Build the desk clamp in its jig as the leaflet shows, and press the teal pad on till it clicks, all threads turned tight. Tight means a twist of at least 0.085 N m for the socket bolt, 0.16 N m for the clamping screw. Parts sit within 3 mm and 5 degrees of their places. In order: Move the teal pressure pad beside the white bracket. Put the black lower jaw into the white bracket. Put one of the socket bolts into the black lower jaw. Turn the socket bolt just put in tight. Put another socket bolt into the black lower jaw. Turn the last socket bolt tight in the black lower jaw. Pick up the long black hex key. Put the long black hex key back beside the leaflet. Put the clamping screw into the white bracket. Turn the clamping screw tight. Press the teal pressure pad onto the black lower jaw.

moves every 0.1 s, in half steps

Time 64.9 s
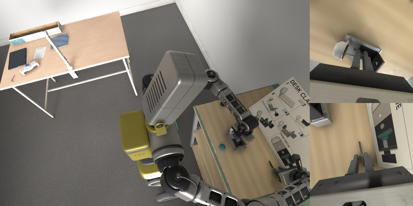C559 R624763299490591541597500524017e563703251 L585763340500600500531500405009e546699400

L497500499500622500500
L497500499500620500500
L497500499500620500500
L497500499500622500500
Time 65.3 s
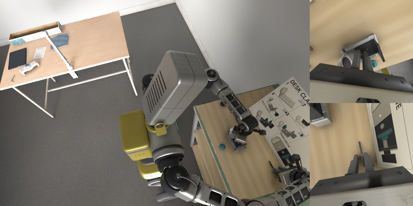C559 R624763299490591541597500524017e563703251 L584763340501600500446500416009e546698400

L498500501500622500500
L498500501501620502500
L496500502501620502500
L496500502500622500500
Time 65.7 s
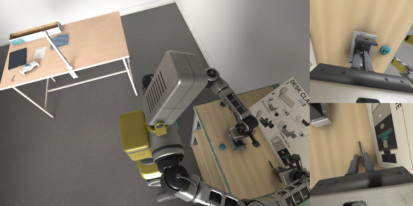C559 R624763299490591541597500524017e563703251 L584763340500600500401500490009e546697400

L497500503500622500500
L499500503503620501500
L499500503503620501500
L499500503500620500500
